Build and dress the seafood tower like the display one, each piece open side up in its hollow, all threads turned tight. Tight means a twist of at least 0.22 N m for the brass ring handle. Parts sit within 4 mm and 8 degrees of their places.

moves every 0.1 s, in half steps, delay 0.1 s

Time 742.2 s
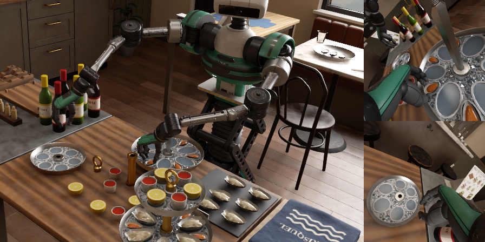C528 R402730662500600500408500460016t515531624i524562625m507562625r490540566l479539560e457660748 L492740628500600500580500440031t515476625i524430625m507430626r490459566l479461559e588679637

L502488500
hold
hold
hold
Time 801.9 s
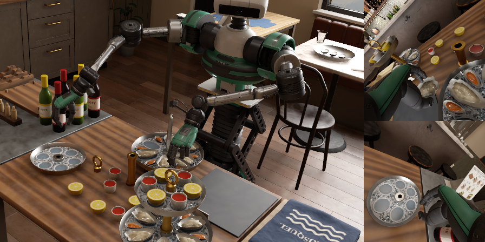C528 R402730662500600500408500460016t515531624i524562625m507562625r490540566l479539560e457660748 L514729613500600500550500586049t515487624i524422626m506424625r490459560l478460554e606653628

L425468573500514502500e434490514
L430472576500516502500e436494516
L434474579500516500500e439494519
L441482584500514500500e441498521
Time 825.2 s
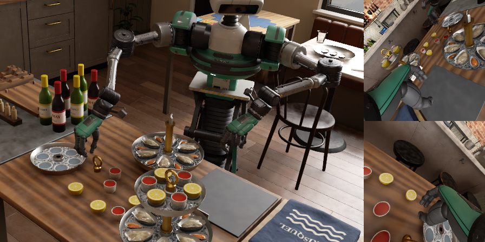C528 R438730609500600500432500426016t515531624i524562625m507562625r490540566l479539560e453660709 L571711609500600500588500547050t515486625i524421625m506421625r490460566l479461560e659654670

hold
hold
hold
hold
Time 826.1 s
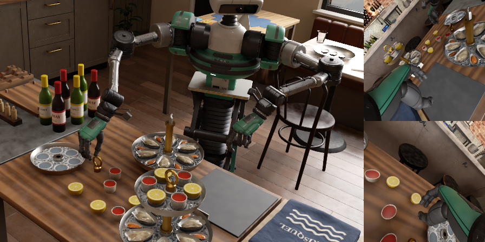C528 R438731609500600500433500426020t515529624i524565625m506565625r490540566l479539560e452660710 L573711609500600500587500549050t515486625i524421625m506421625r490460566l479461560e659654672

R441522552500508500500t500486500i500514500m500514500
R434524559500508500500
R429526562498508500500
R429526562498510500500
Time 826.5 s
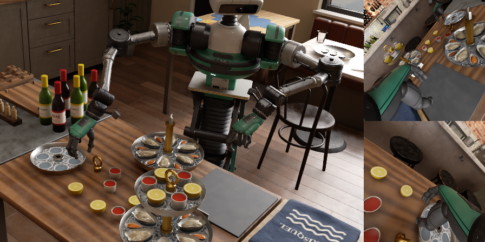C528 R425736620500600500429500430050t515514624i524580625m506580625r490540566l479539560e445661720 L573711609500600500587500549050t515486625i524421625m506421625r490460566l479461560e659654672

R429526562500510500500
R429526562500508500500
R429528562500508500500
R434532557500508500500
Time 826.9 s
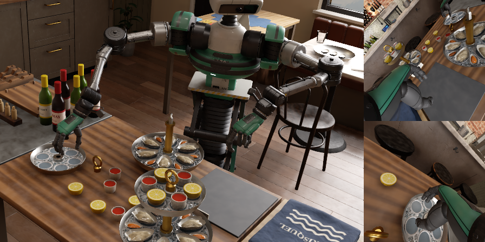C528 R408743634500600499424500435052t515513624i524580625m506581625r490540566l479539560e441663729 L573711609500600500587500549050t515486625i524421625m506421625r490460566l479461560e659654672

R444536548500508502500
R464536530
R485534513500502500500
R497522504
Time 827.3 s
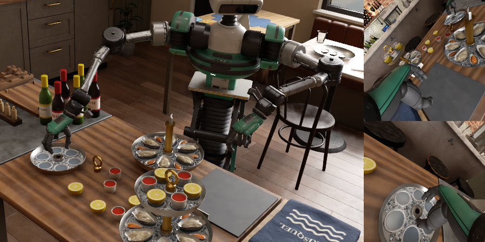C528 R400751642500600499422499438052t515513624i524580625m506581625r490540566l479539560e441665731 L573711609500600500587500549050t515486625i524421625m506421625r490460566l479461560e659654672

hold
R500500500
hold
hold
hold
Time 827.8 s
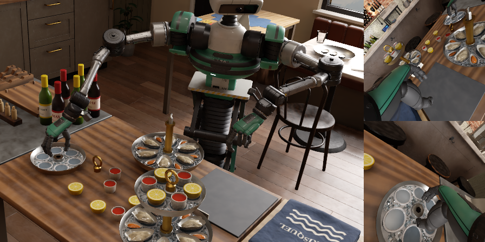C528 R400752642500600499421499438052t515513624i524580625m506581625r490540566l479539560e441666731 L573711609500600500587500549050t515486625i524421625m506421625r490460566l479461560e659654672

hold
R502508500500502500500
R504516499
R504524499
R502528498
R500526500500502500500
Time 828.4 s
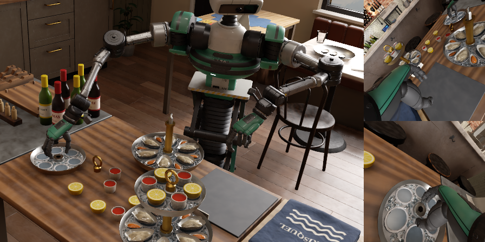C528 R400756641500600499421499439052t515513624i524580625m506581625r490540566l479539560e442668729 L573711609500600500587500549050t515486625i524421625m506421625r490460566l479461560e659654672

R502520500
R500510502
hold
hold
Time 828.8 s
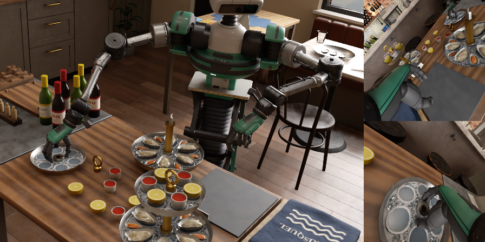C528 R400758641500600499420499439052t515514624i524580625m506580625r490540566l479539560e443669728 L573711610500600500587500549050t515486625i524421625m506421625r490460566l479461560e659654672

hold
R500504502t501499500
hold
R500502502
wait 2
Rt500505500i500495500m500495500
hold
Rt500505500i500495500
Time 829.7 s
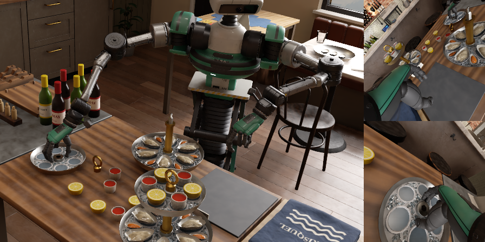C528 R400758641500600499420499439046t515515624i524577625m506577625r490540566l479539560e443669728 L573711609500600500587500549050t515486625i524421625m506421625r490460566l479461560e659654672

Rt500505500i500495500m500495500
Ri500495500
Rt500504500i500495500m500495500
Rt500505500i500501500m500495500
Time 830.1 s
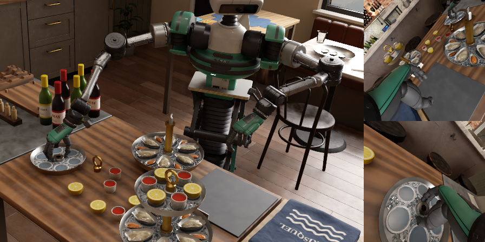C528 R400758641500600499420499439039t515519625i524573625m506573625r490540566l479539560e443669728 L573711609500600500587500549050t515486625i524421625m506421625r490460566l479461560e659654672

Ri500501500m500501500
Rt500505500m500501500
Rt500505500
Rt500506500
Rt500506500
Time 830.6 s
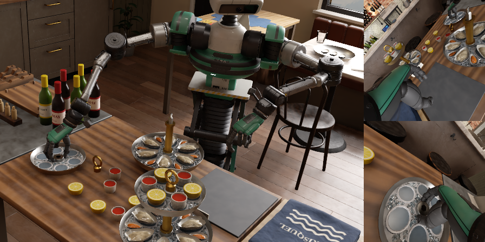C528 R400758641500600499420500439033t515524625i524573625m506573625r490540566l479539559e443669728 L573711610500600500587500549050t515486625i524421625m506421625r490460566l479461560e659654672

Rt500502500i500499500
Rt500512497i499494499m500494498r500501499l500500499
Rt501522493i499489497m500489496r500500497l500500497
Rt502528490i498486497m500486495l501500497
Rr500500497
Rm499486496r500500497l501501497
hold
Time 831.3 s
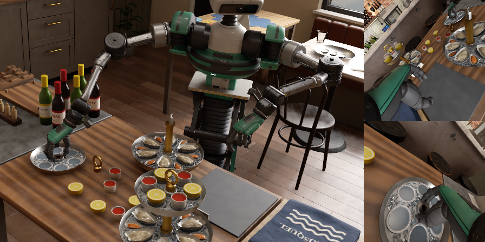C528 R401758641500600499420499439030t515526624i524571625m506572625r491540562l479539556e443669728 L573711609500600500587500549050t515486625i524421625m506421625r490460566l479461560e659654672

Rr500500497l500500498
Rr500500497l500500498
R498494502
R498480502
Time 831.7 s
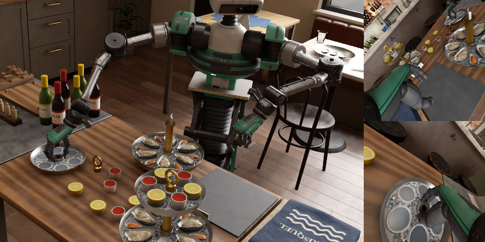C528 R401758641500600499421499439030t515526624i524571625m505572625r491540558l479540553e443669728 L573711609500600500587500549050t515486625i524421625m506421625r490460566l479461560e659654672

R500458500500498500500t503526491r499501499l500501498
R508438500500496500500
R518422501500492502500e484462532
R526416503500488502500r500501499l500501499
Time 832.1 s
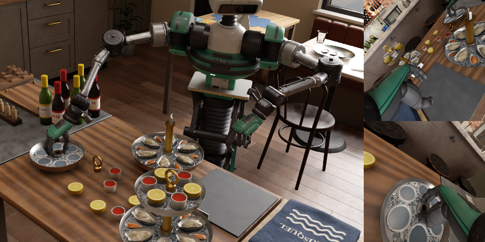C528 R401750641500600499422499438030t516527624i524571625m505572625r490541557l479541551e440663733 L572711609500600500587500549050t515486625i524421625m506421625r490460566l479461560e659654672

R532414502500484500500
R536416503500482498500
R536414503500482498500t501526491r500502499
R538414503500480500500
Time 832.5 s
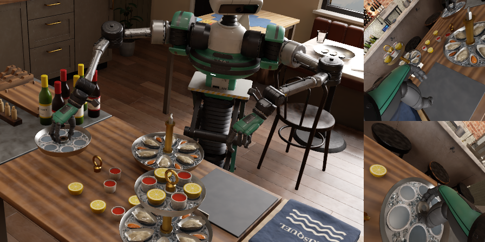C528 R408732642499600499429499429030t516527624i524571625m505572625r490541556l478542551e438658742 L572711609500600500587500549050t515486625i524421625m506421625r490460566l479461560e659654672

R540414502500480500500
R540416502500480498500
R540416502500480498500
R540416504500480500500
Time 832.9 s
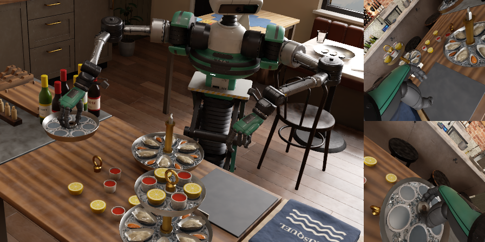C528 R416715643500600499441499420030t515527624i524571625m505572625r490543556l478542551e437655748 L572711609500600500587500549050t515486625i524421625m506421625r490460566l479461560e659654672

R542418504500480500500
R550422504500480500500
R560432505500478500500
R570444507502478498500
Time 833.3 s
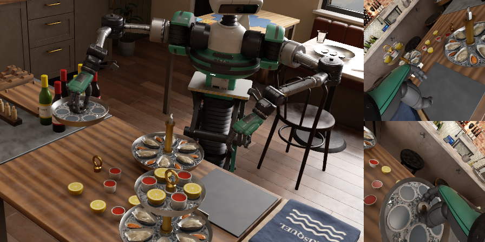C528 R426699644499600499453499412030t515527624i524571625m505572625r490543556l478542551e436653752 L572711609500600500587500549050t515486625i524421625m506421625r490460566l479461560e659654672

R578456507502478498500
R584470508500478500500
R586484508500478500500
R588492511500480500500t501525491m501485494
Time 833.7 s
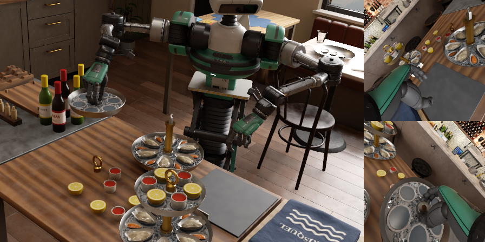C528 R443692645499600499468499405030t515527624i524571625m505572625r490543556l478542551e436653752 L572711609500600500587500549050t515486625i524421625m506421625r490460566l479461560e659654672

R590496509500482498500e499494496
R588496509500482498500e500492492
R588494509500480500500e498492487
R590496509500480500500e499494484
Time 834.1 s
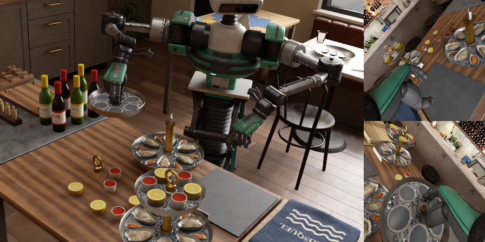C528 R464691647499600499484499401030t515527624i524571625m506572625r490543556l478542551e437651750 L572711609500600500587500549050t515486625i524421625m506421625r490460566l479461560e659654672

R590496509500480498500e500494480
R588496509500480498500e503492474
R588496509500480500500e504492470
R588494509500482500500e506488467
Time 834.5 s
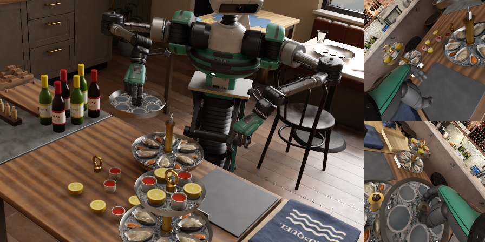C528 R481691648500600500497500400030t515527624i524571625m506572625r490543556l478542551e437650745 L572711609500600500587500549050t515486625i524421625m506421625r490460566l479461560e659654672

R588496511500482500500e509490465
R586496510500482500500e509486461
R580500509500482500500
R568496507498484500500
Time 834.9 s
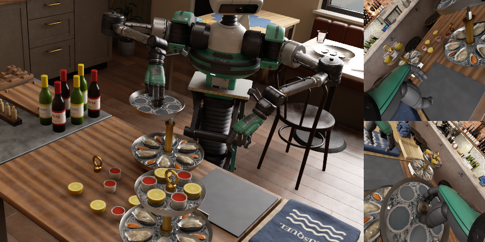C528 R499691650499600500511500401030t515527624i524571625m506572625r490543556l478542551e439647736 L573711609500600500587500549050t515486625i524421625m506421625r490460566l479461560e659654672

R552504506500488498500
R532512504500492498500
R516512503
hold
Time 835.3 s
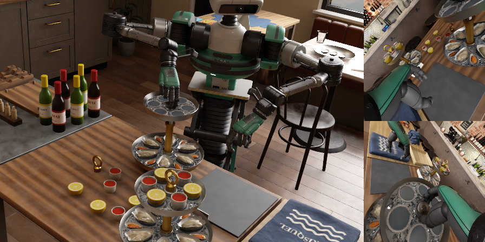C528 R509693651500600499519499402030t515527624i524571625m506572625r490543556l478542551e440647732 L573711609500600500587500549050t515486625i524421625m506421625r490460566l479461560e659654672

hold
hold
hold
hold
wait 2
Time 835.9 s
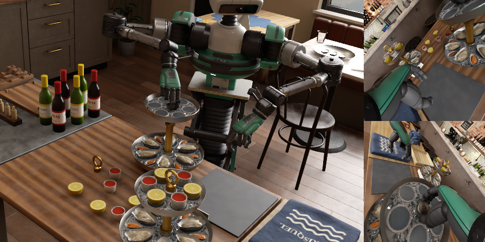C528 R509694651500600499518499402030t515527624i524571625m506572625r490543556l478542551e440647732 L573711609500600500587500549050t515486625i524421625m506421625r490460566l479461560e659654672

R500498500
R500500500498500502500
R500502500
R500502500498500502500
R500504500
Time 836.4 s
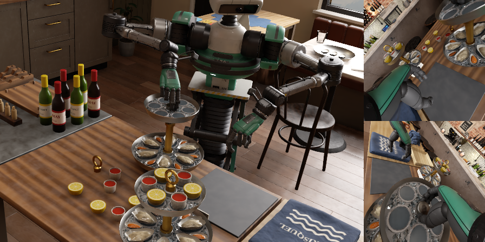C528 R509695651499600498518498402030t515527624i524571625m506572625r490543556l478542551e440648732 L573711609500600500587500549050t515486625i524421625m506421625r490460566l479461560e659654672

R502506500498498500500
R502508500
R500508502
R500506502
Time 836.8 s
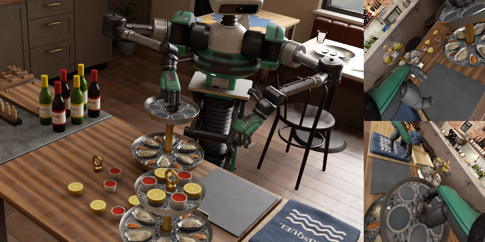C528 R509697650499600497519498402030t515527624i524571625m506572625r490543556l478542551e440649732 L573711609500600500587500549050t515486625i524421625m506421625r490460566l479461560e659654672

R500504500
R500502500
R500502502
hold
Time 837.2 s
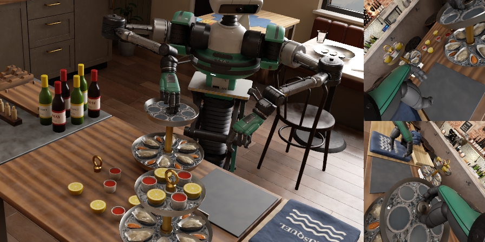C528 R509699650499600497519497402030t515527624i524571625m506572625r490543556l478542551e440649732 L573711609500600500587500549050t515486625i524421625m506421625r490460566l479461560e659654672

hold
hold
R502504500t502525492i498488497
R502512500
R500514500
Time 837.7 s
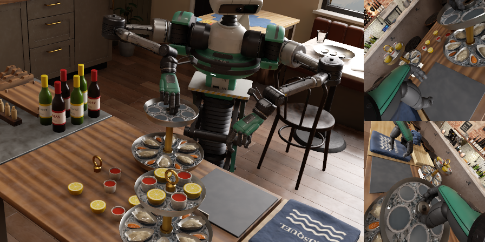C528 R509700651499600497519498402030t515526624i524571625m506572625r490543556l478542551e440650732 L573711609500600500587500549050t515486625i524421625m506421625r490460566l479461560e659654672

R500514502
R500516502
R500520502
R500518500
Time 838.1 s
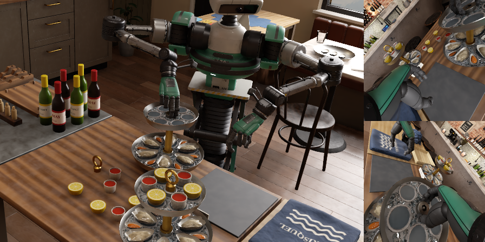C528 R509705650499600497519497402030t515526624i524571625m506572625r490543556l478542551e440651732 L573711609500600500587500549050t515486625i524421625m506421625r490460566l479461560e659654672

R500514502
R500506502
hold
hold
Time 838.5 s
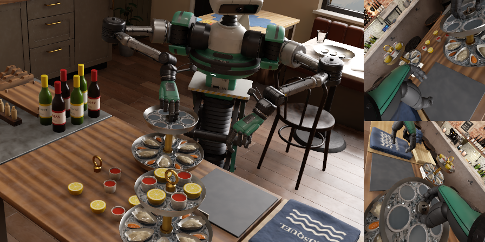C528 R509707650499600497519498402030t516526624i524571625m506572625r490543556l478542551e440652732 L573711609500600500587500549050t515486625i524421625m506421625r490460566l479461560e659654672

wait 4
R500500502t500513497i499494499m500492498
Rt501500500i500499500m500499500
Rt500499500i500501500m500501500
Rt500499500i500502500m500501500
Rt500498500i500502500m500502500
Rt500497500i500502500m500502500
Rt499490500i499507500m500506500r500499504l500499503
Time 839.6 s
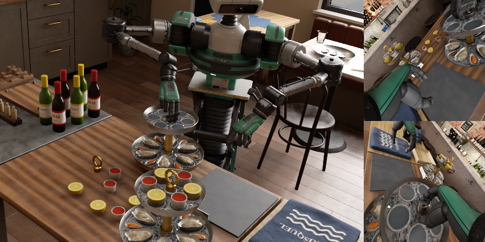C528 R509707651499600497519497402037t516523624i524575625m506575626r490543556l478542551e440652732 L573711609500600500587500549050t515486625i524421625m506421625r490460566l479461560e659654672

Rt499489500i499506500
Rt499490500i500503500m501502500r500498507l501498506
Ri500498500m501498500l500499503
R500496500r500500503
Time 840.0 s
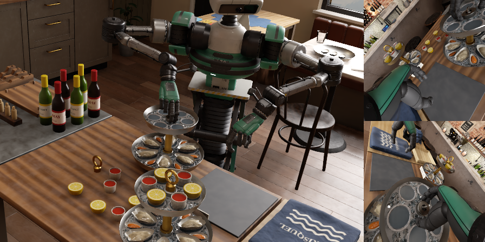C528 R509707651499600497519497402050t515514624i524579625m506579626r490541563l479539556e440652732 L573711609500600500587500549050t515486625i524421625m506421625r490460566l479461560e659654672

R500488500t500498500r500500502l500500502
R500478500t500499500r500500502
R500470502t500503500
R500470502t500504500r500499501l500500502
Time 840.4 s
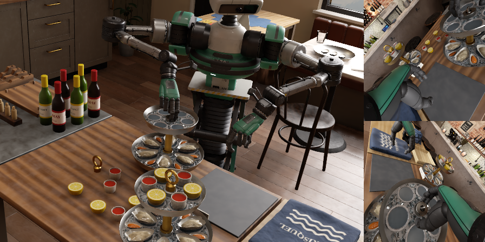C528 R509702651499600497519497402049t515514624i524577625m507577626r490541565l478539558e440651732 L573711609500600500587500549050t515486625i524421625m506421625r490460566l479461560e659654672

R500476500
R500486500l501500501
Re500490500
R500498500
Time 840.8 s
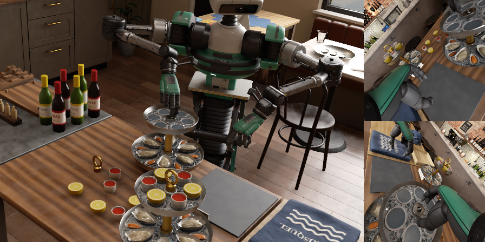C528 R509700651499600497519497402046t515516624i524577625m507577626r490540566l479539559e440649732 L573711609500600500587500549050t515486625i524421625m506421625r490460566l479461560e659654672

R500498500
hold
R488494498500506498500t500501500i500499500m500498500
R469488494502512492500t501509499i500496500m500495499r500500499l500500499
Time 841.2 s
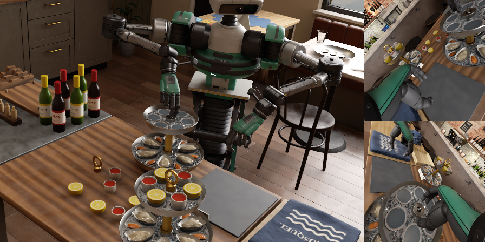C528 R508699650500600498516497401045t515517624i524577625m507576626r490540566l479539559e440649733 L573711609500600500587500549050t515486625i524421625m506421625r490460566l479461560e659654672

R441482489503520486500t500502500i500498500m500498500r500500501l500499500
R417480484502528480500t500506499i500496499m500496499r500501500
R404488480503532476500t500498500i500499500m500501500r500500501l500500501
R397504476505532476500i500501500
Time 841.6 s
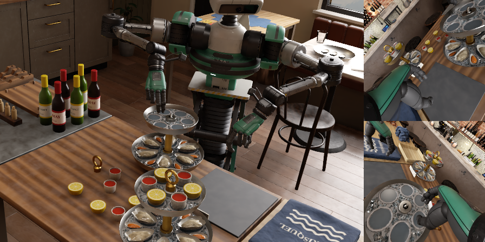C528 R493696647513599498499498400036t515522624i524573625m507573625r490540566l479539559e437651743 L573711609500600500587500549050t515486625i524421625m506421625r490460566l479461560e659654672

R397520476504532478500
R397532476502530480500i500501500
R401542477499528482500
R406548480499526485500
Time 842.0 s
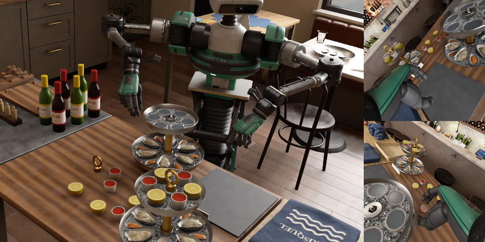C528 R471702642528596495477502403040t515519624i524575625m507575625r490540566l479539560e437654750 L573711609500600500587500549050t515486625i524421625m506421625r490460566l479461560e659654672

R411556485496526491500
R416566490494526497500
R420568495496524501500
R417566496496524501500
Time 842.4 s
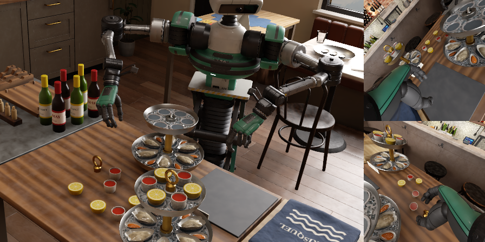C528 R453715639531594487460501409040t515519624i524575625m507575625r490540566l479539560e436657752 L573711609500600500587500549050t515486625i524421625m506421625r490460566l479461560e659654672

R415564496496524501500
R415564496498524502500e500504488
R434570493500520500500
R461578489498514500500
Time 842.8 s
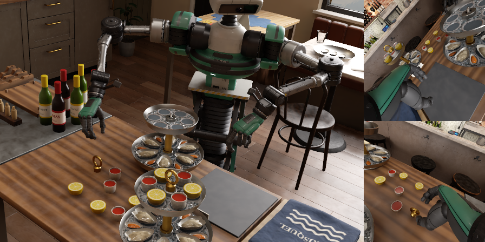C528 R436729638528594481445499417040t515519624i524575625m507575625r490540566l479539560e437658749 L573710609500600500587500549050t515486625i524421625m506421625r490460566l479461560e659654672

R490578488500508500500
R506562489500504502500
R509538494
R507516497
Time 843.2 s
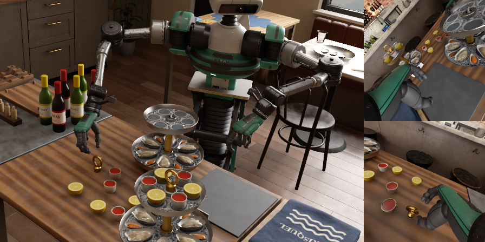C528 R435743636527594479442499419040t515519624i524575625m507575625r490540566l479539560e438662743 L573711609500600500587500549050t515486625i524421625m506421625r490460566l479461560e659654672

hold
hold
hold
hold
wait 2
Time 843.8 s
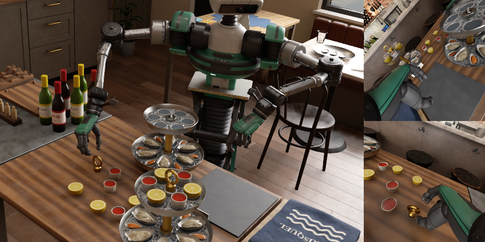C528 R435743635527594479442499419040t515519624i524575625m507575625r490540566l479539560e438662742 L573711609500600500587500549050t515486625i524421625m506421625r490460566l479461560e659654672

R502504500
R502512498
R505522497
R505530495
R507534493500500498500
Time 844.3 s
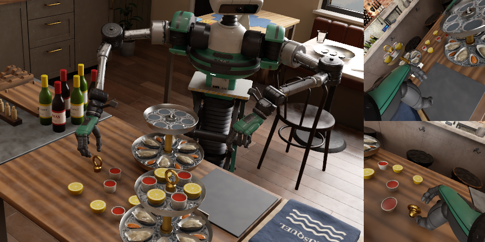C528 R436747635527594479442499419040t515519624i524575625m507575625r490540566l479539560e438664740 L573711609500600500587500549050t515486625i524421625m506421625r490460566l479461560e659654672

R510534492
R512536492
R509534494
R509532494
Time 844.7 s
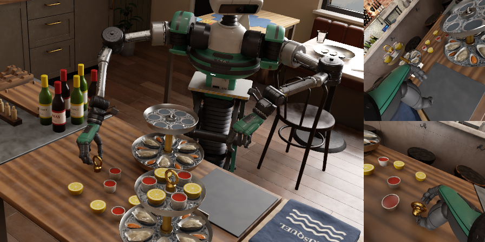C528 R438755633528594479442499419040t515519624i524575625m507575625r490540566l479539560e440667736 L573711609500600500587500549050t515486625i524421625m506421625r490460566l479461560e659654672

R509528496
R507520495
R505514497
hold
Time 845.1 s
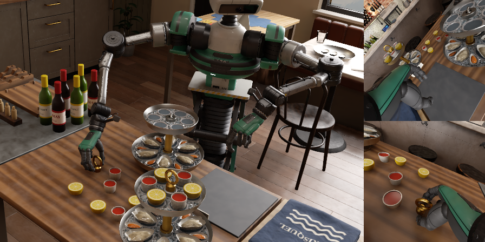C528 R439760632528594479442499419040t515519624i524575625m507575625r490540566l479539560e441670733 L573711609500600500587500549050t515486625i524421625m506421625r490460566l479461560e659654672

R500502500
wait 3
Rm499500500
hold
R498500502
hold
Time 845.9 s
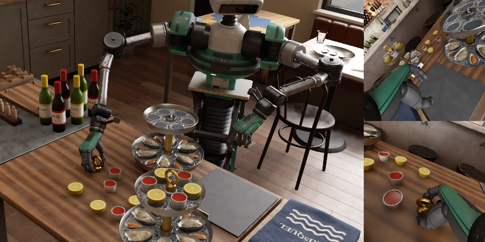C528 R440760632528594479442499419040t515519624i524575625m506574625r490540566l479539560e441670733 L573711609500600500587500549050t515486625i524421625m506421625r490460566l479461560e659654672

hold
Rm500500501
hold
Rt500504500i500495500m500496500
Rm500495500
Rt500504500i500495500m500495500
Rt500503500i500496500m500495500
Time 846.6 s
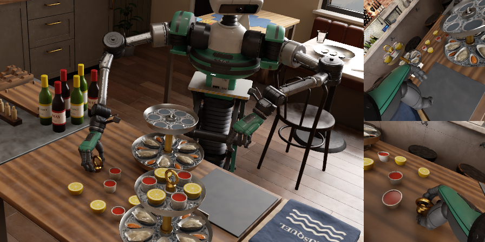C528 R439760632528594479442499419032t515523624i524570625m506570625r490540566l479539560e441670733 L573711609500600500587500549050t515486625i524421625m506421625r490460566l479461560e659654672

Rt500503500i500496500m500495500
Rt499503500i500495500m500495500
Rt499503500i500495500m500495500
Rt500499500i500501500m500495500
